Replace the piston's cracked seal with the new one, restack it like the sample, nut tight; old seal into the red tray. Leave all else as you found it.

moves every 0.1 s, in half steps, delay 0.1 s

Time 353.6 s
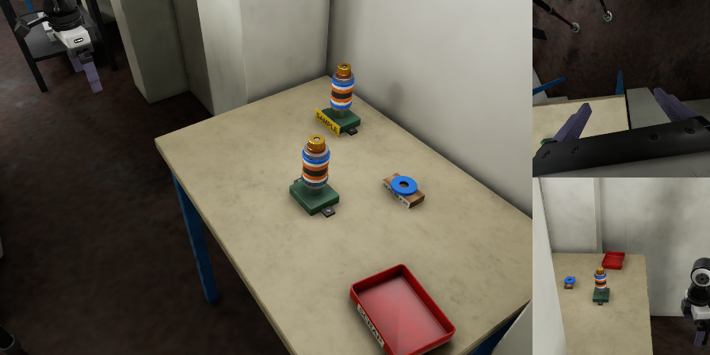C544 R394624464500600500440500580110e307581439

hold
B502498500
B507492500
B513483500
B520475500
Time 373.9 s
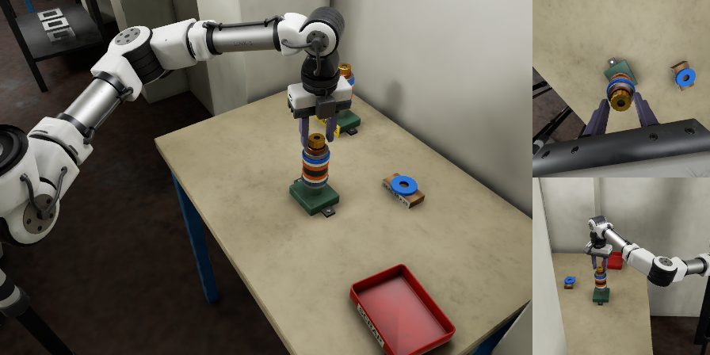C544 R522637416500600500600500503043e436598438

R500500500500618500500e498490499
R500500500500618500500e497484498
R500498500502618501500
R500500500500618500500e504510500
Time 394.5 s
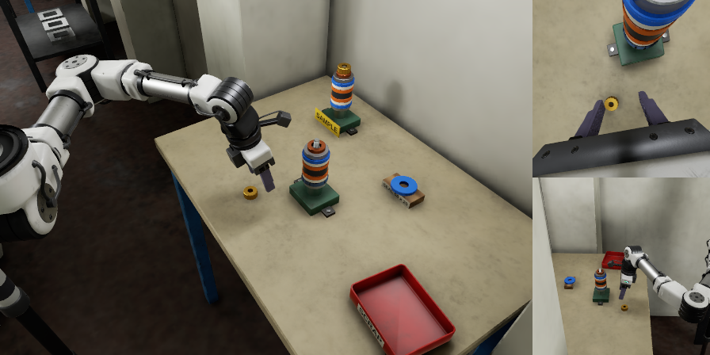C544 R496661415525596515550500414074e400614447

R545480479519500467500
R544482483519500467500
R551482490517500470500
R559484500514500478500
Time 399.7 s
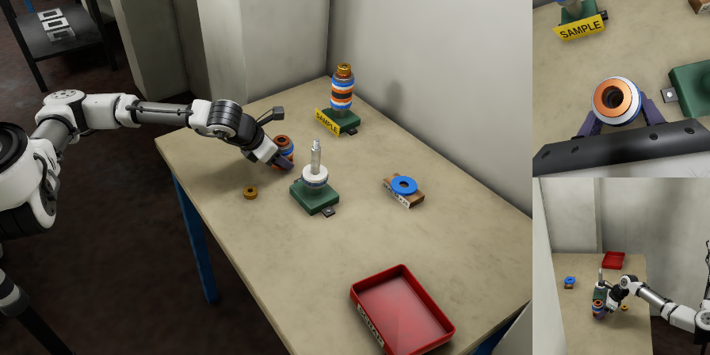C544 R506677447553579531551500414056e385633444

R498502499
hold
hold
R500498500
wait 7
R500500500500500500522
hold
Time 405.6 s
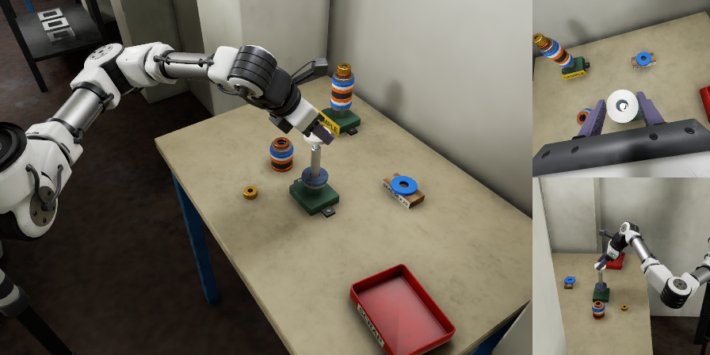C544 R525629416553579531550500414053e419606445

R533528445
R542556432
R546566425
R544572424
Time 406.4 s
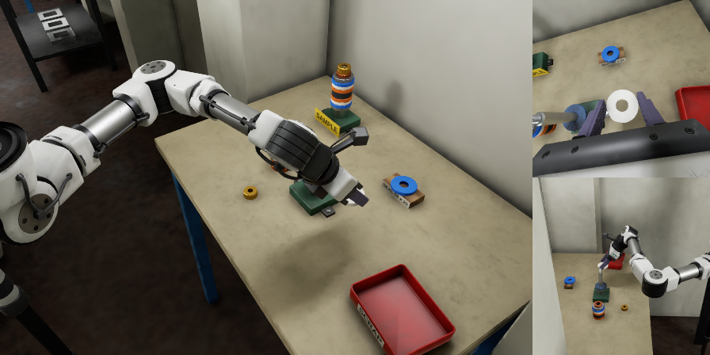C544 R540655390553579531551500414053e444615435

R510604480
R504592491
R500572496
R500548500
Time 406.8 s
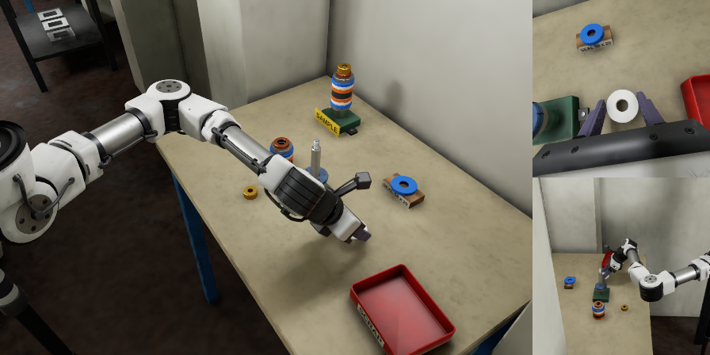C544 R542674387553579531551500414053e446625433

R499530502
hold
R498506499
hold
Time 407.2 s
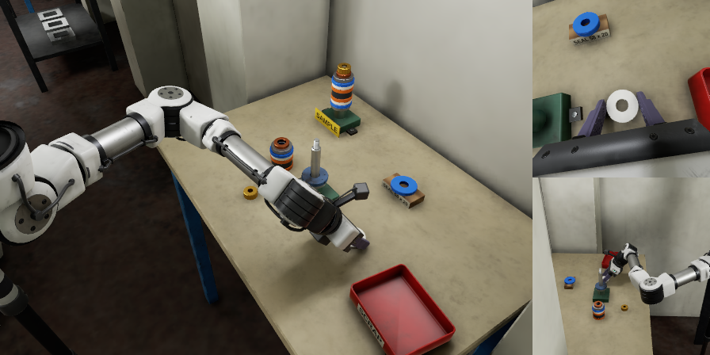C544 R542678387553579531551500414053e446627433

hold
R500500500500500500500
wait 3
R502502501500500500524
hold
R500502500
hold
hold
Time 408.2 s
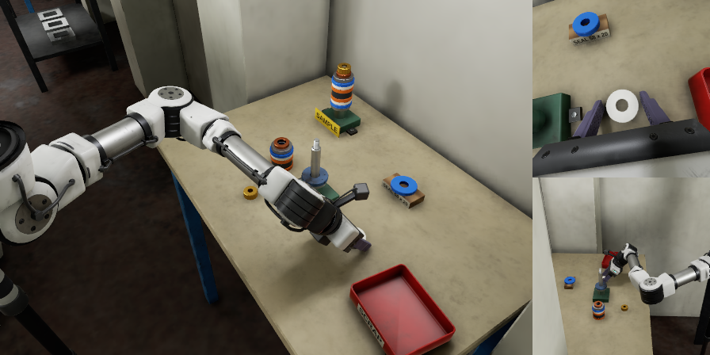C544 R542678387553579531551500414077e446627433

R500498500
R497492498
R485476490
R469458489
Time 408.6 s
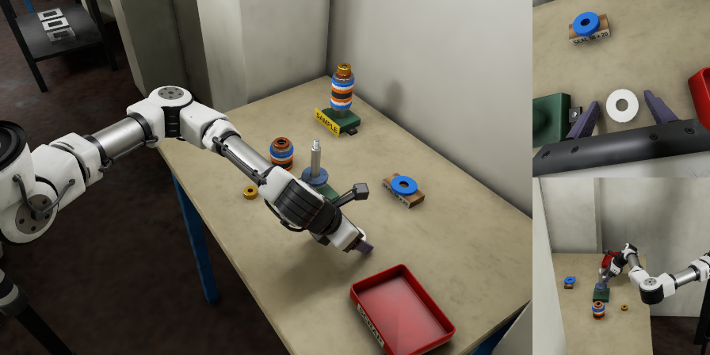C544 R541677387553579531551500414077e446626433

R451442502
R439440525
R430452553
R429466573499500502500
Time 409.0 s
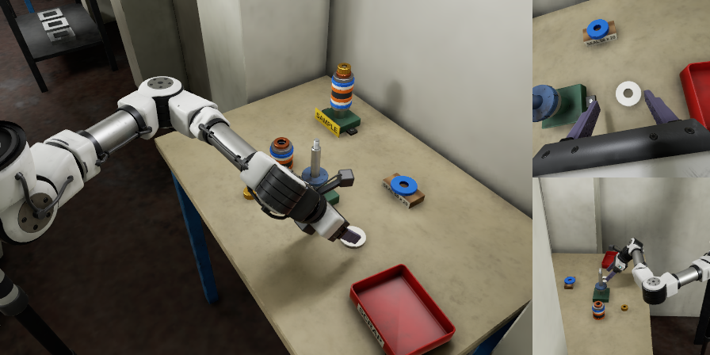C544 R531666389554578531551500414077e436621439

R429472585
R435476582
R454482575
R484492566
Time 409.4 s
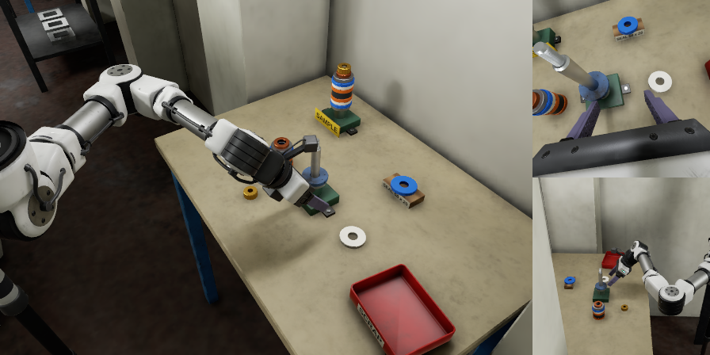C544 R517660406553579531550500414077e414618446

R516504553
R535510542
R540512530
R532510521
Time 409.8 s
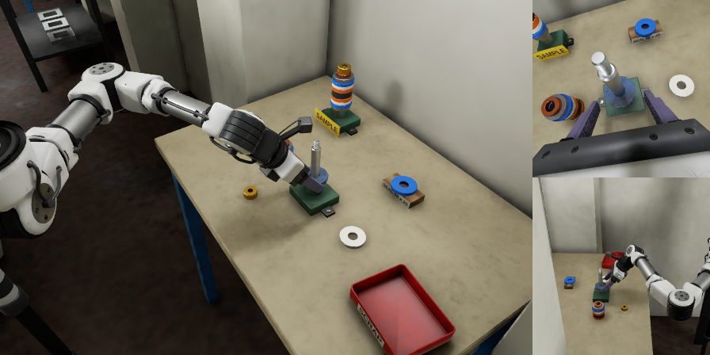C544 R521661416553579531551500414077e413619446

R518506509
hold
hold
R500498500500500500460
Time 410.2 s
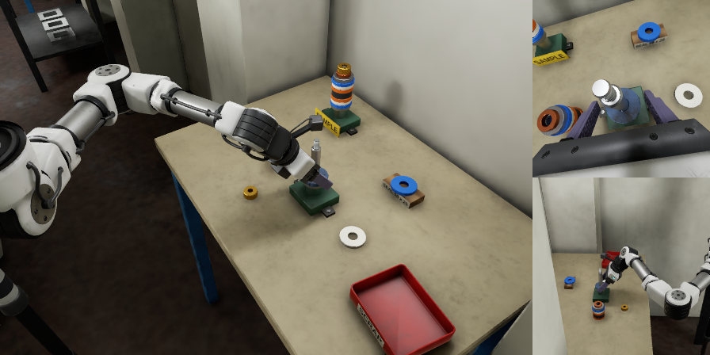C544 R524662418553579531551500414077e414619446

R500500500500500500460
R500500500500500500460
R500500500500500500460
R500500500500500500460
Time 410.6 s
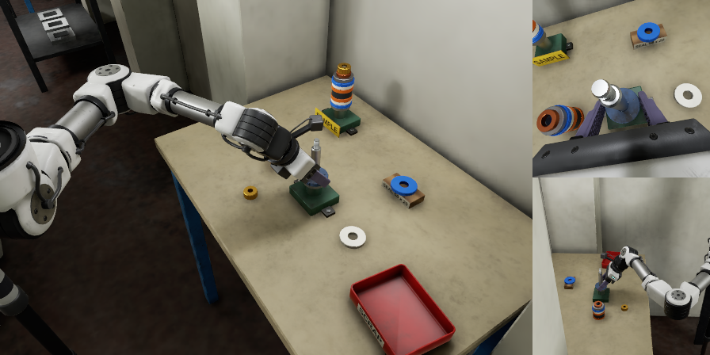C544 R524662418553579531550500414057e414619446

R499500502500500500490
R499500502500500500490
R499500502500500500490
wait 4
R499480502
R499458502
R499422502
R499396502
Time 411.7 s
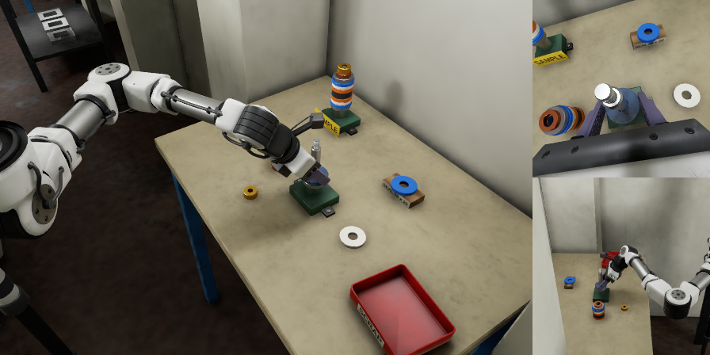C544 R524658418552580530550499414056e414616446

R497374501
R498372499
R500382493
R505404482
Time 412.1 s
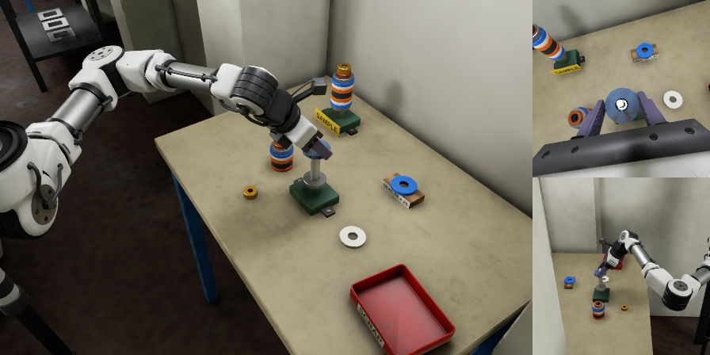C544 R524635418553579530550499414056e416605445

R521466456
R535508430
R543530411
R542532401e585492467
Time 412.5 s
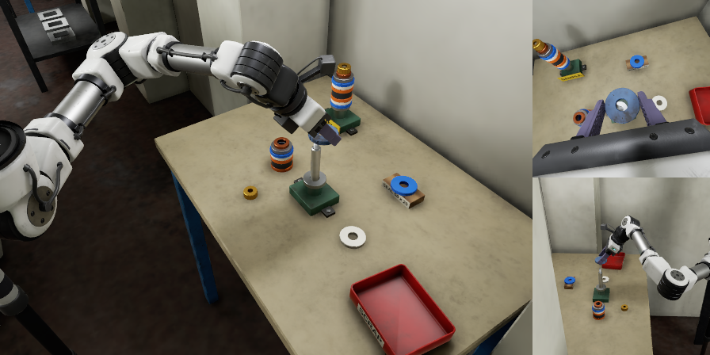C544 R529629407553579531550500414056e428601442

R544536398
R544536398
R544534398
R543536397
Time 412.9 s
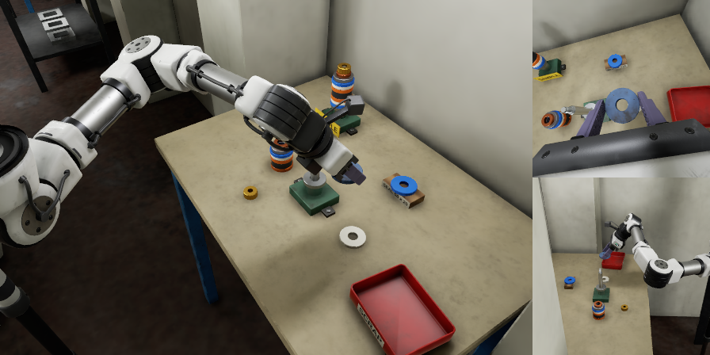C544 R537636386553579531551500414056e447601433

R544536398
R544536398e584506433
R544536398
R544536398
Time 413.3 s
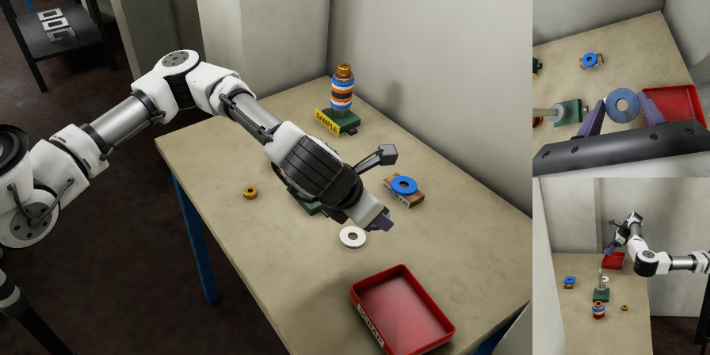C544 R546644365553579531551500414056e464603419

R542540401
R538544408
R529556428
R520566454e527526458
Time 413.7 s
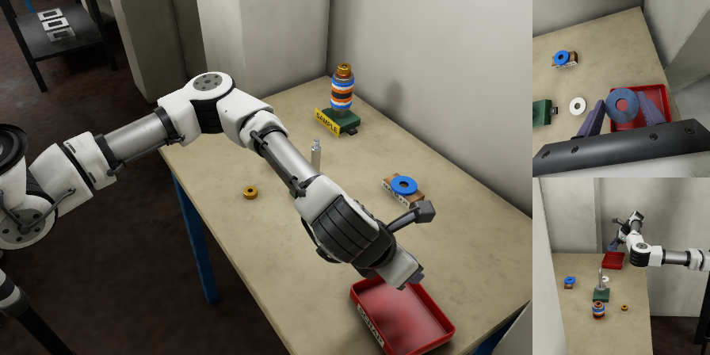C544 R554652345553579531551500414056e477608403

R510566478e515526481
R503554492
R498530499
hold
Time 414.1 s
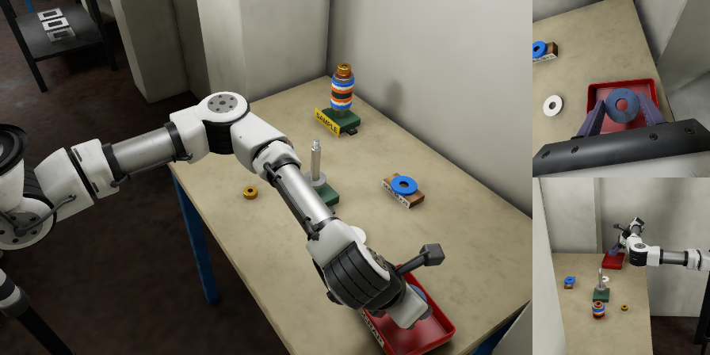C544 R556665341553579531551500414056e479613401

hold
hold
hold
R500500500
R498512503
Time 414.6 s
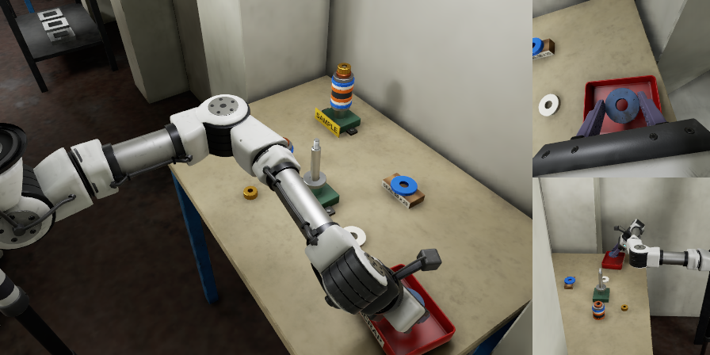C544 R556665341553579531551500414056e479613401

R493530507
R493544507
R497550505
R499542502
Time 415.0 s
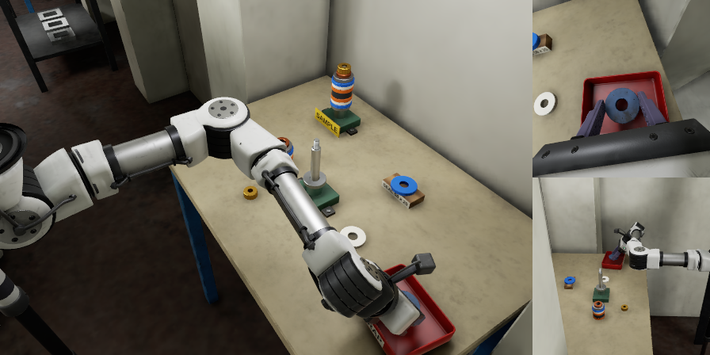C544 R555672342553579531551500414056e478617402

R500532500
R499518497
R500508500
hold
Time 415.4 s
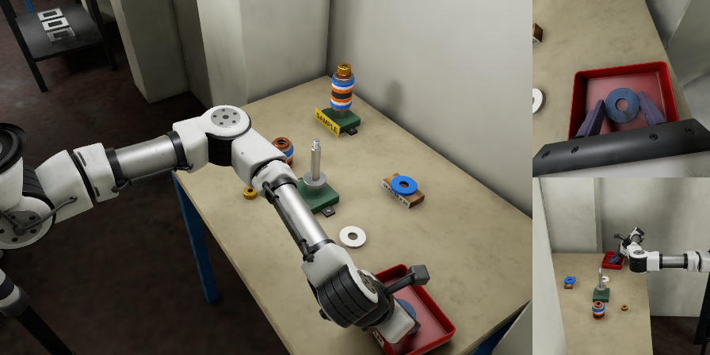C544 R555677342553579531551500414057e478620402

hold
R500500500
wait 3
R500502500500500500510
R500502500500500500509
hold
hold
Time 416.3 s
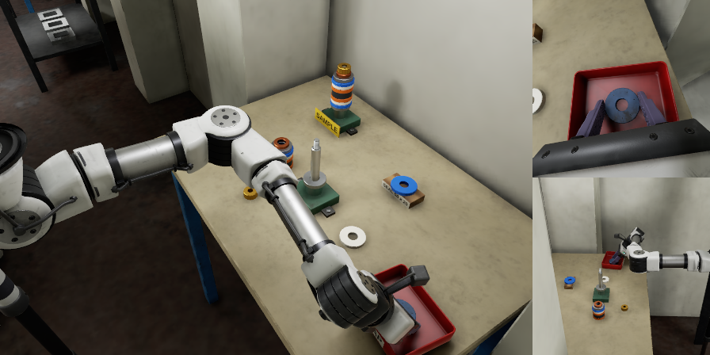C544 R555677342553579531550500414062e478620402

hold
hold
R500492500
R500470500
R502442504
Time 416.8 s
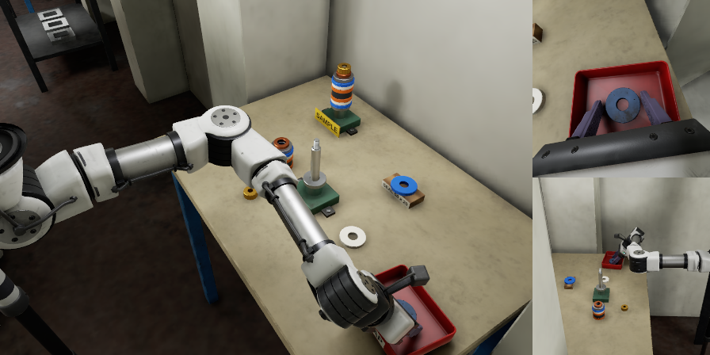C544 R555676342553579531550500414065e478618402

R503418514
R506420535500498500512
R515446569500494500500
R523476598502492501500e468482546
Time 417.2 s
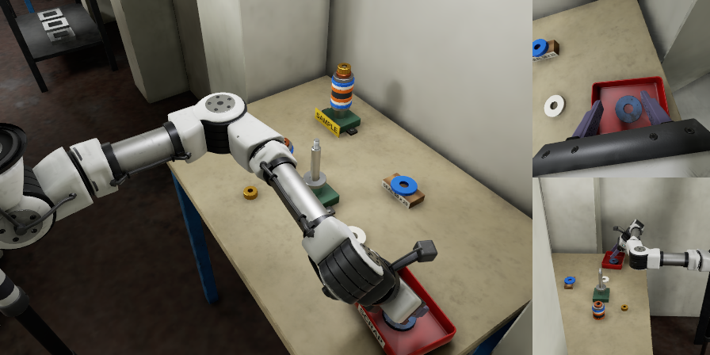C544 R556661347553579531551500414065e475612406

R527490613500492500500e463488550
R527494617500492500500
R526496619500492500500
R526496619500492500500
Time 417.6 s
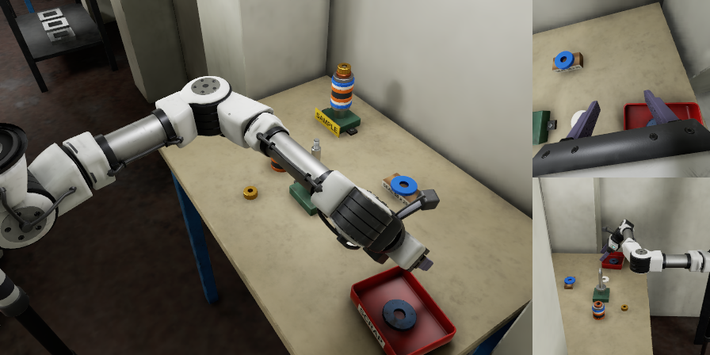C544 R562659370551579534556500417077e468610416

R526496619500492500500
R527496617500492500500
R527498617501492498500e475498524
R524502611501492498500e481500519
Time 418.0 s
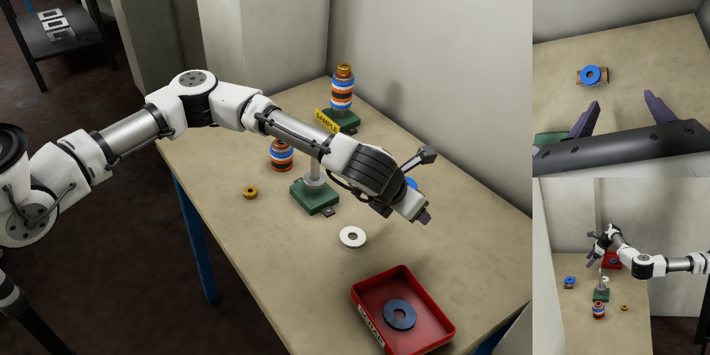C544 R568658394549579537561500421077e462611422

R523510598500492500500e492504509
R521524575500494500500
R519538548
R514538526
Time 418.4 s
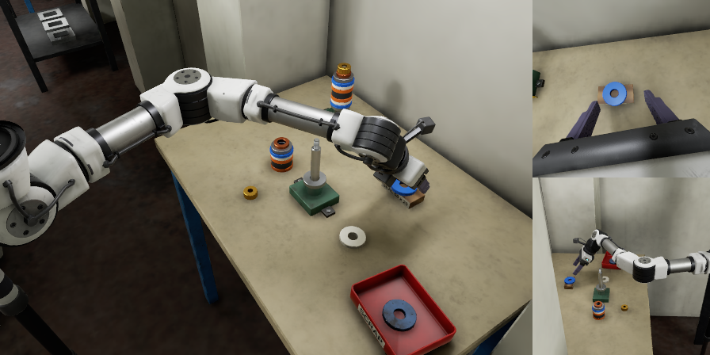C544 R572661412547579539565500424077e460613424

R508524510
hold
hold
R504512517
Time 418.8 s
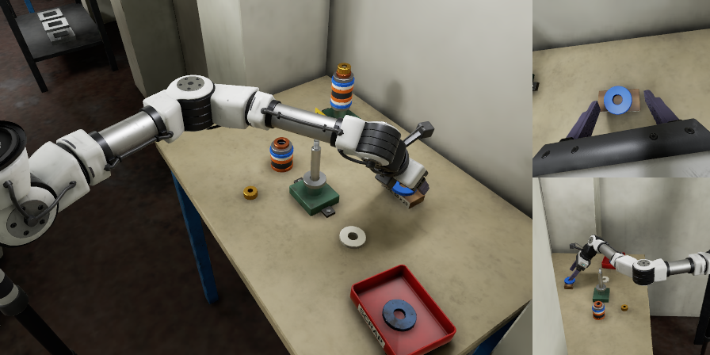C544 R574665414547579539564500424077e461615423

R508526529500500500494
R507536526
R505536510
R502522504
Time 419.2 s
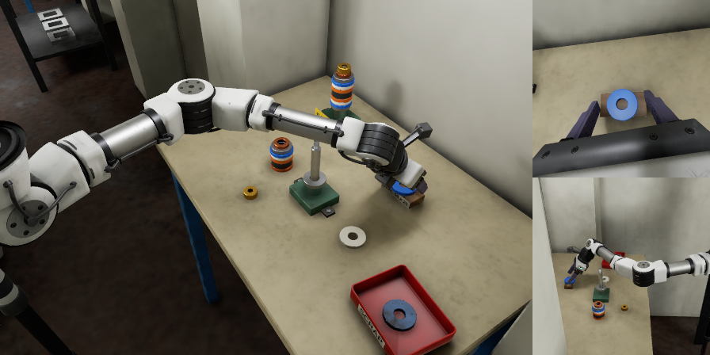C544 R575671419547579539565500424072e461619423

hold
R500500500
R500500500500500500460
R500502500500500500460
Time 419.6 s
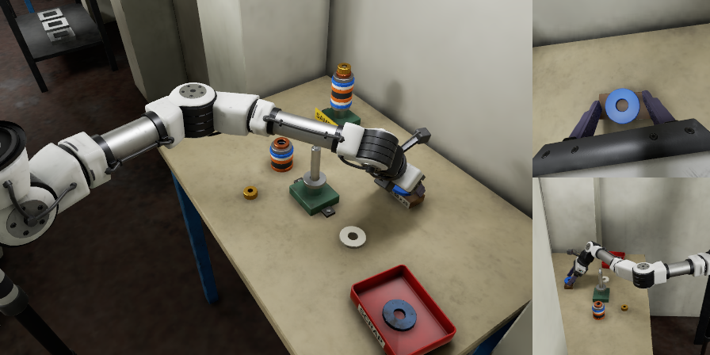C544 R575672419547579539564500424065e461619423

R500500500500500500460
R500500500500500500490
R500500500500500500490
R500500500500500500490
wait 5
R500478500
R500452500
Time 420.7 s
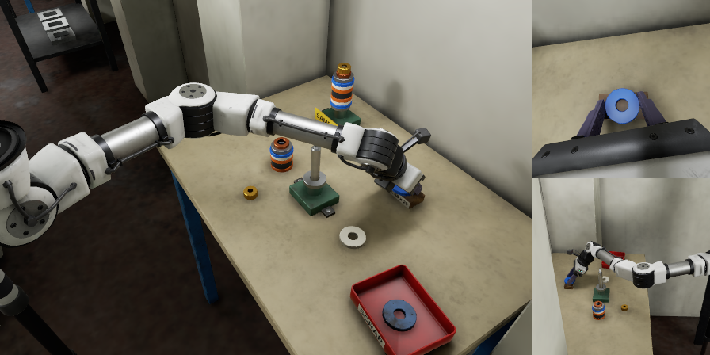C544 R575672419547579540564500424056e461619423

R497420501
R490404501
R472396499500502500500
R452402498500504500500
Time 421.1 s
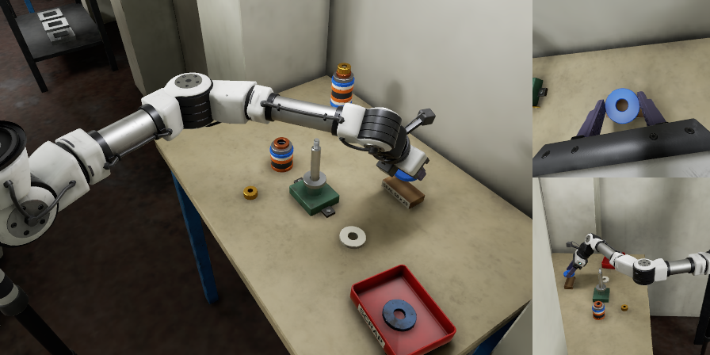C544 R574656419547579539564500423056e459611425

R427418498500508500500
R410436497499512502500e424464548
R400448497499514502500
R395452497499514502500
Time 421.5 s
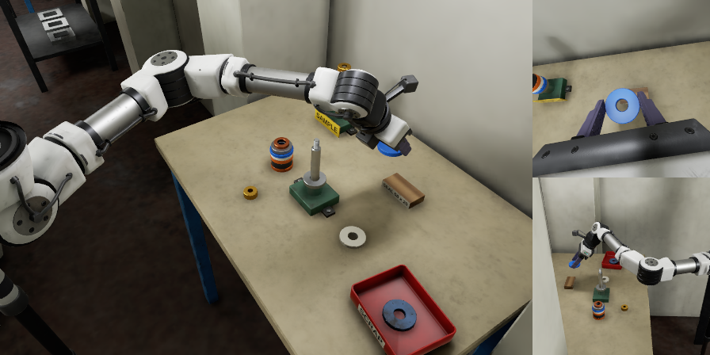C544 R558640419550579536559500419056e444603435

R393454496500512500500
R395462497500512500500
R407478497
R418494498499504502500e425494521
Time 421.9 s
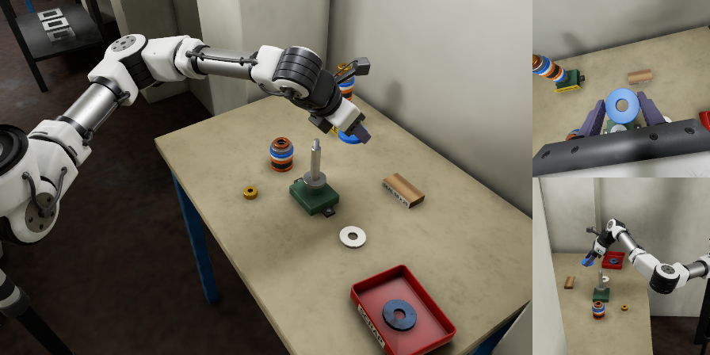C544 R537631418554578532552500414056e425601442

R435506498499502502500
R449512498
R471510498
hold
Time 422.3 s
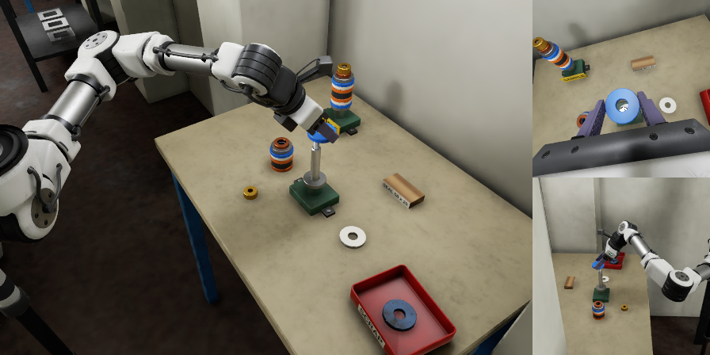C544 R524632418553579531550500414056e415602445

hold
hold
R501512503
R501526503
